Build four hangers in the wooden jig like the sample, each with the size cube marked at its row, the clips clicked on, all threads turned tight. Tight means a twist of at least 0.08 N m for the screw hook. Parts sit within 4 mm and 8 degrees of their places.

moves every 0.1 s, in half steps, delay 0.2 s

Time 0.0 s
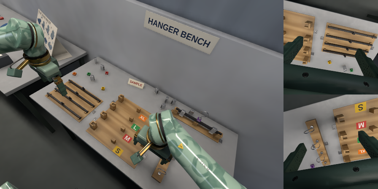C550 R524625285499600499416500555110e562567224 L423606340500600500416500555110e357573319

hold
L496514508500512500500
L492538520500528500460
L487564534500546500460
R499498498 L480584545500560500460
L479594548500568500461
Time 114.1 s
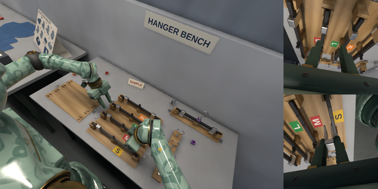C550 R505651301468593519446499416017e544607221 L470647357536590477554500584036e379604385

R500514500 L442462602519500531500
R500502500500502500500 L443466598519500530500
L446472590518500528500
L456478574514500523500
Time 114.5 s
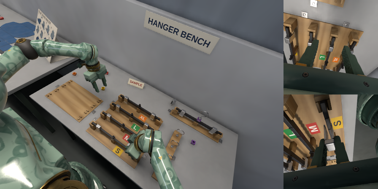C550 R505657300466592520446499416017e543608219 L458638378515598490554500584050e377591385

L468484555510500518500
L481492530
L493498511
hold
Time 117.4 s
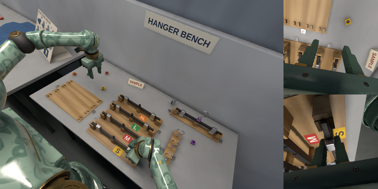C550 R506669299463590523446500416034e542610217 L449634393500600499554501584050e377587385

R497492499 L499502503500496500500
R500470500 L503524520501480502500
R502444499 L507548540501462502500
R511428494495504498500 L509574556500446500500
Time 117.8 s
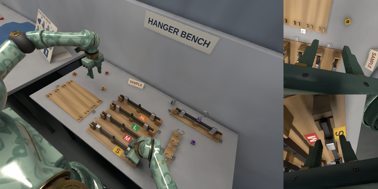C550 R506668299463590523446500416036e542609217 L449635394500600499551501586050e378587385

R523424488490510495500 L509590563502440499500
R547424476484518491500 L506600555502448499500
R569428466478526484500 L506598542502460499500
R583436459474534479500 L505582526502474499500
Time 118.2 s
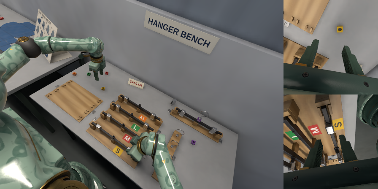C550 R510653298467592521442498419036e542604215 L451652406499600499515501599050e383597385

R588446455473538477500 L503562514502486499500
R588454455475538477500 L499534504
R583462459478534478500 L500512500
R567472467483528481500
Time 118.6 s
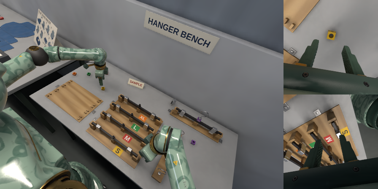C550 R528639289485598510423495437036e541600213 L452668411499600499498501600050e386604384

R550482474486522484500
R529490486492512490500
hold
R501500497499502498500
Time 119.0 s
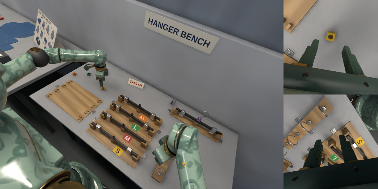C550 R541634282499600500412499453036e542599213 L452668411500600500498500600050e386605384

hold
hold
hold
hold
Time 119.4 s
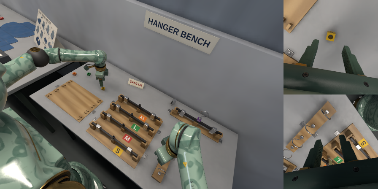C550 R541634282500600499411499454036e542599213 L452668411500600500498500600050e386604384

L497532499
L497564499
L499568498
L501550497
L499534498
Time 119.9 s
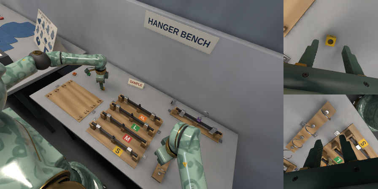C550 R541634282500600499411499454036e542599213 L452679411500600500498500600050e387610383

L497524499502498499500
L497514499
L500504500500500500500
L500498500
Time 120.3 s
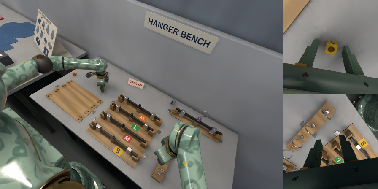C550 R541634282500600499411499454036e542599213 L452685411500600500497500600050e387614382

hold
L500498500500500500460
L500498500500500500460
L500498500500500500460
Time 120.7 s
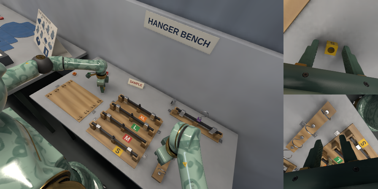C550 R541634282500600499411499454036e542599213 L452685411500600500497500600045e387614382

L499498498500500500479
L499496498
L498480501
L501460496
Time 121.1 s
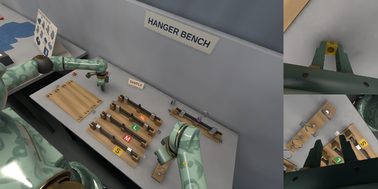C550 R541634282500600499411499454036e542599213 L452684411500600500498500600021e387613382

L509446471500504500500
L520442440500510500500
L528448414500516500500e501462504
L535454397500518500500
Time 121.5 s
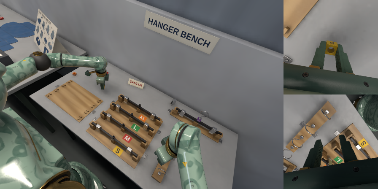C550 R541634282500600499411499454036e542599213 L454674405500600500501500600021e386608384

L538462388498520501500
L537468386498520501500
L539470385498520501500
L538472383498520501500
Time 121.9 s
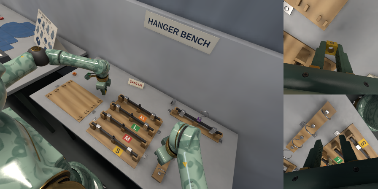C550 R541634282500600499411499454036e542599213 L462666382500600501515499599021e390601383

L538476383498520501500
L538478383498520501500
L539480385499520498500
L538480383499520498500
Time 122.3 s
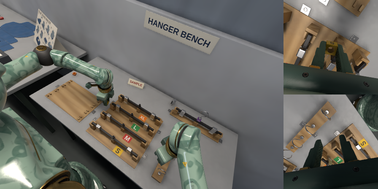C550 R541634282500600499411499454036e542599213 L470660357499600500530500596021e402597378

L538484383498520501500
L539486385498520501500
L538490390499520498500
R498498501 L535496397499518498500
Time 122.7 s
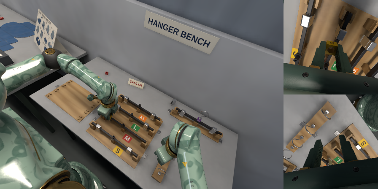C550 R541634282500600499411499454036e542599213 L478657332499600500544501590021e417594368

L526504417499514498500
L518510441499510498500
L509510471
L501508491
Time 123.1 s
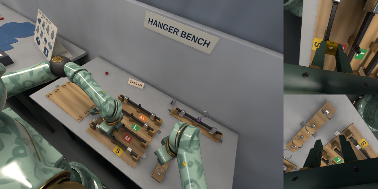C550 R541634282500600499411499454036e542599213 L484657314500600500553500585021e427594358

hold
hold
hold
hold
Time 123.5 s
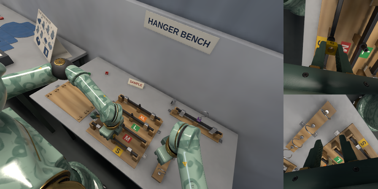C550 R541634282500600499411499454036e542599213 L485659313500600500554500584021e428595357

L498502501496500495500
L497506503492500488500
L497506503488500483500
L496506501488500483500
L496508501490500482500
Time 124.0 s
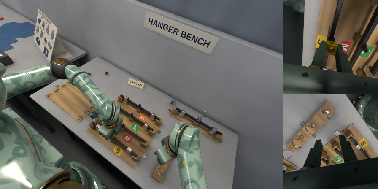C550 R541634282500600499411499454036e542599213 L484660313508600494554501584021e424598362

L498508501490500482500
L496506501488500483500
L498506501490500484500
L499504498491500486500
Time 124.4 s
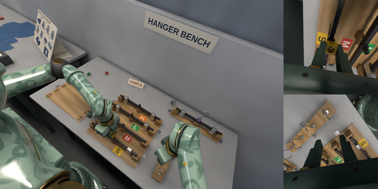C550 R541634282499600499411499454036e542599213 L484661313521597486554501584021e417605368

L503504497495500491500
L505502496
L505502496
L505500496501500502500
